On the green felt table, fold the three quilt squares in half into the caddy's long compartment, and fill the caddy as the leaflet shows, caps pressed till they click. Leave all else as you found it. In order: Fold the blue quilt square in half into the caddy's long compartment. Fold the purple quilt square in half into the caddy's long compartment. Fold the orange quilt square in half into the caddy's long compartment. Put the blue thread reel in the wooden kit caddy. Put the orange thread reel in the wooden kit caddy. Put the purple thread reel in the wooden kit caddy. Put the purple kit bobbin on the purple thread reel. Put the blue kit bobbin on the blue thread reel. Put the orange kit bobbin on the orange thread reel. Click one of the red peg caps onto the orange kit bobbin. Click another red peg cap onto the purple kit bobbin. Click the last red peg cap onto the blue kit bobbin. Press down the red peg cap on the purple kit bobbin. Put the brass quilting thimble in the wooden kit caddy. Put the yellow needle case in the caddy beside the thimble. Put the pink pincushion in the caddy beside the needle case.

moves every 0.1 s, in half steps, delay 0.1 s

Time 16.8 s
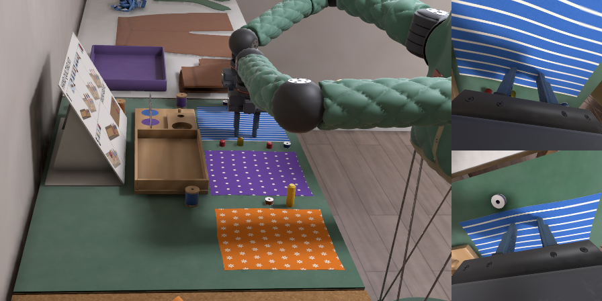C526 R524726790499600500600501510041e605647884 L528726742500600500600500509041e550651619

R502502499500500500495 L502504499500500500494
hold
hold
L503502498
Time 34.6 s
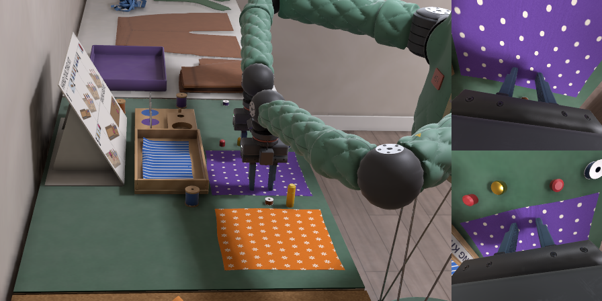C526 R532726710500600500600500509028e545645833 L536726663500600500600500509036e585654549

hold
L502502499
hold
R504502500500500500497 L502504499500500500494
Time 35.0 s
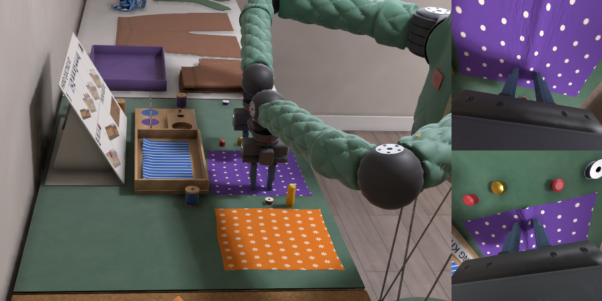C526 R531726710500600500600500509026e545645833 L536726663500600500600500509031e585654548

hold
R502502499500500500496
L502502499
R502504499500500500496 L502502499500500500494
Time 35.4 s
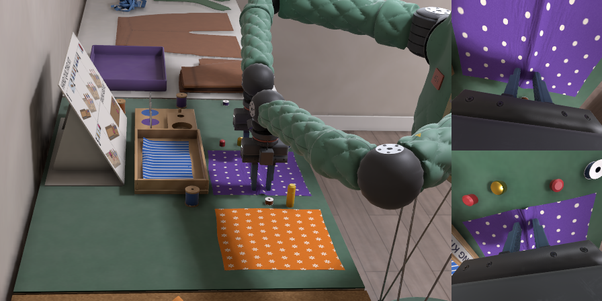C526 R532726710500600500600500509024e545645833 L536726663500600500600500509026e585654549

hold
R502502499
hold
R503502501500500500494 L504504500500500500494
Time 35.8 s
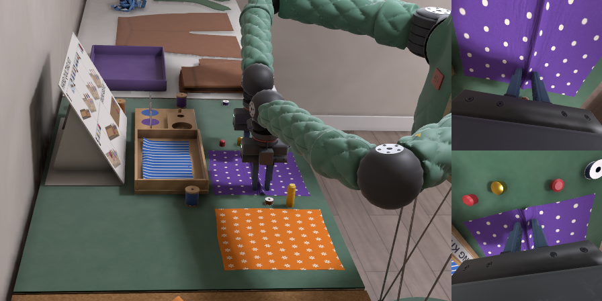C526 R532726710500600500600500509021e545645833 L536726663500600500600500509021e585654549

hold
L504502500
hold
R502502499502500499494 L503502498500500500495
hold
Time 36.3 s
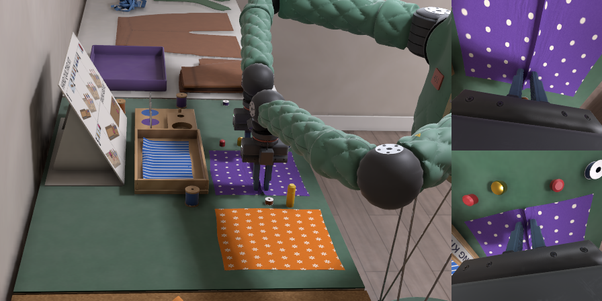C526 R532726710500600500600500509010e545645833 L536726663500600500600500509011e585654549

L502504499
hold
R503504501500500500497 L502502499500500500497
L502502499500500500504
R504502500
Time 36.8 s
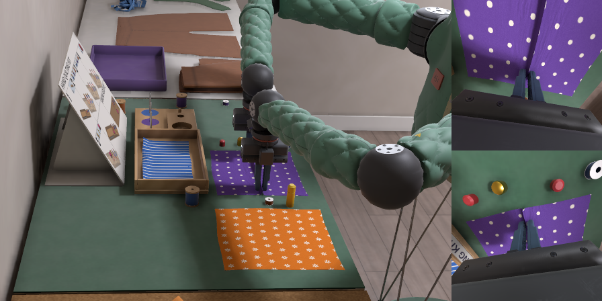C526 R531726710500600500600500509006e545645833 L536726663500600500600500509007e585654549

L503504498
R502502499500500500495 L503504498500500500490
hold
hold
